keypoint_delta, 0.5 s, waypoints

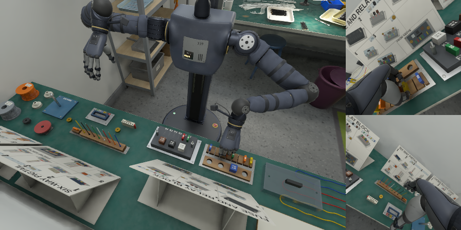R -287 470 614, 0 100 0, -37 0 -93, 96, tips 15 -12 123, 21 106 124, 4 106 125, -13 107 122, -28 104 102. L 211 755 384, 0 100 0, 38 0 93, 12, tips 15 -28 124, 15 -67 125, 7 -44 72, -9 -40 63, -21 -39 57. Base. Camera 796, -1 79 62, 100 2 0

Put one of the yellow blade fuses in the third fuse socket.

R500500500500500500500500500 L496430502495500488504500510t502484495i503515495m500500494r500500495l500500497 B500500500
